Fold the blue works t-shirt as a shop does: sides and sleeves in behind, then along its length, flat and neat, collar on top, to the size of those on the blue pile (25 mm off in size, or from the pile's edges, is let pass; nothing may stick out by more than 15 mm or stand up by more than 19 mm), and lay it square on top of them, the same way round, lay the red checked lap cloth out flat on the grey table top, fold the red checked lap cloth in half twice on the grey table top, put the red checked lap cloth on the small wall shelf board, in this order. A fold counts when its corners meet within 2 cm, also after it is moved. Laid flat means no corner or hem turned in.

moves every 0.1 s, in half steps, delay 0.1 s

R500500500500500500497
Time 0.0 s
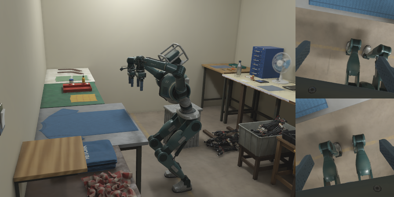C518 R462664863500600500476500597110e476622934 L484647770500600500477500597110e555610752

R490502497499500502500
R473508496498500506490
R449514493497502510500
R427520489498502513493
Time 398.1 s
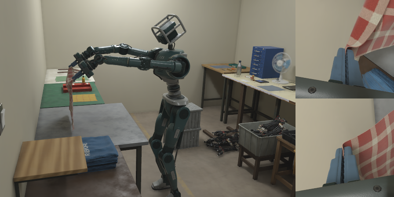C518 R341617807423558475556581518002e444585864 L375617703423559475556581518002e492590716

hold
hold
hold
hold
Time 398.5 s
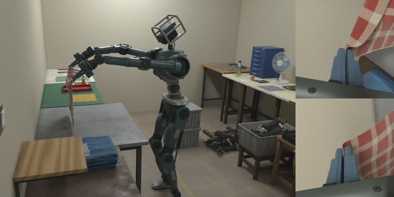C518 R341617807423558475556581518002e444585864 L375617703423559475556581518002e492590716

hold
hold
hold
hold
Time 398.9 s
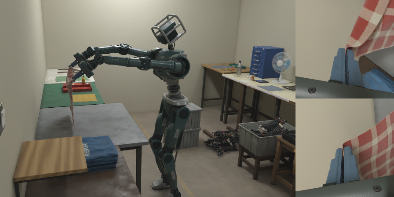C518 R341617807423558475556581518002e444585864 L375617703423559475556581518002e492590716

hold
R505506503 L507508500
R513516506 L514516500
R521528512501500498500 L524528500e521494471
R528534515e503488534 L532536500501500498500e525498464
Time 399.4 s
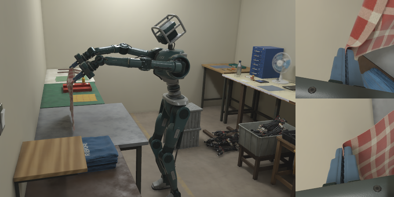C518 R343619808423559475556581518002e444585866 L377619703423559475556581518002e493590714

R534534514501500496500e506484536 L538536505502500497500e527502465
R540534513502500494500 L542534510503500495500
R541532515502500494500 L542532513502500494500
R543532516502500494500 L542532513502500494500
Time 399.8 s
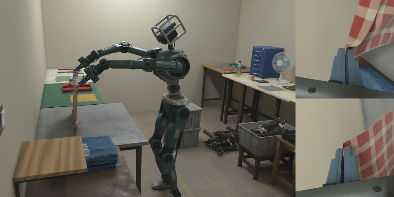C518 R351627811425561476558579519002e445582874 L385627704424561476558579519002e500590706

R543530516502500494500 L542532513502500494500
R542530513502500494500 L542532513502500494500
R541534512502500494500 L541534512502500494500
R540536513 L539536511
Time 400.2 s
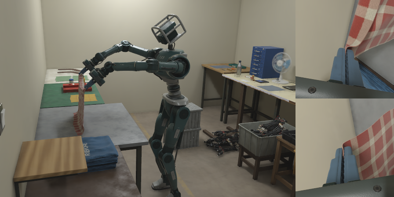C518 R360634814427565476562576520002e447581881 L394634708427564477561577520002e505590701

R538536512502500497500 L538538512501500496500e519504484
R538536512502500494500 L538538512502500494500e516500487
R538538512502500494500 L538536512
R537538514501500496500 L538536512502500497500
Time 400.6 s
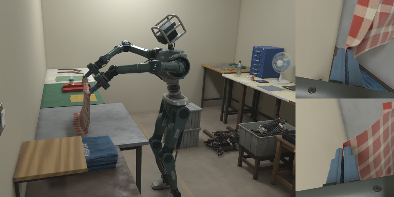C518 R368642817430567477564574521002e448581887 L403642710429567477564574521002e510591697

R536538511501500496500e501524526 L536536511502500494500
R536538511502500494500e501526526 L537536509
R537538514e502520521 L538538512501500496500
R538536512502500497500e503514517 L536538511502500494500
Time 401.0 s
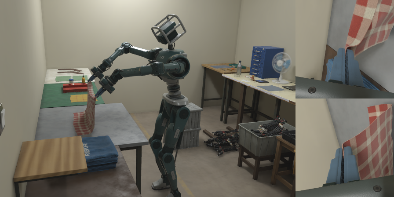C518 R376650819432570478567572521002e448586892 L411650713431569478566572521002e514594694

R538538512503500495500e504510515 L538538512
R536538511502500494500e504508515 L538538512502500497500
R538538512501500496500 L536538511501500496500
R538538512501500496500 L536536511502500494500
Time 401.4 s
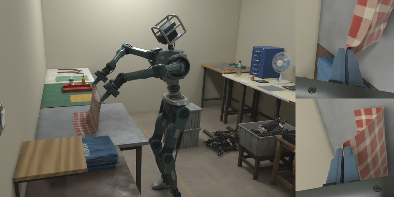C518 R385658822434572479569569522002e449588896 L419658716434572479568570522002e517597692

R537538514502500494500 L538536512
R538538512 L538538512501500496500
R536536511501500496500 L539538511502500494500
R535538513502500494500 L536538511502500494500
